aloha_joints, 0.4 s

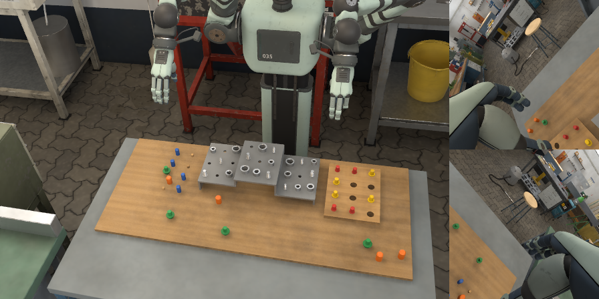R joints 169 -15 -32 103 -39 -31 9, 503 -251 1253, 0 0 -100, 100 0 0, 81, tips 13 -10 103, 18 89 104, 3 90 105, -11 90 102. L joints 157 39 57 110 71 -16 -21, 479 209 1224, 0 0 -100, -100 -5 1, 54, tips 13 -5 104, 20 -70 106, 5 -73 105, -9 -34 56. Torso joints 772. Base. Camera 1514 213 2103, -67 -21 -71, -23 97 -7
[2.733, 0.674, 0.987, 1.917, 1.240, -0.282, -0.358, 0.67, 0.013, -0.005, 0.104, 0.020, -0.070, 0.106, 0.005, -0.073, 0.105, -0.009, -0.034, 0.056, 2.951, -0.261, -0.555, 1.794, -0.677, -0.536, 0.163, 1.00, 0.013, -0.010, 0.103, 0.018, 0.089, 0.104, 0.003, 0.090, 0.105, -0.011, 0.090, 0.102, 0.772, 0.000, 0.000, 0.000]

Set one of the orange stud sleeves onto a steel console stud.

[2.581, 0.763, 0.851, 1.866, 1.119, -0.088, -0.436, 0.42, 0.013, -0.015, 0.105, 0.020, -0.060, 0.106, 0.005, -0.062, 0.105, -0.009, -0.034, 0.055, 2.952, -0.262, -0.555, 1.795, -0.677, -0.537, 0.162, 1.00, 0.013, -0.010, 0.103, 0.018, 0.089, 0.104, 0.003, 0.090, 0.105, -0.011, 0.090, 0.102, 0.772, 0.000, 0.000, 0.000]
